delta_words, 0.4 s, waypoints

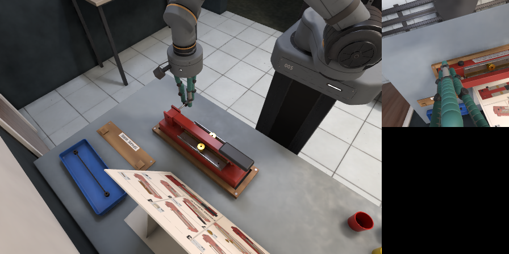R -25 562 535, 1 100 0, 97 -1 -25, 20. Base. Camera 665, -2 80 59, 100 3 0

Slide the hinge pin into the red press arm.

R left 7 near 8 tipaway 0 close 9 B500500500
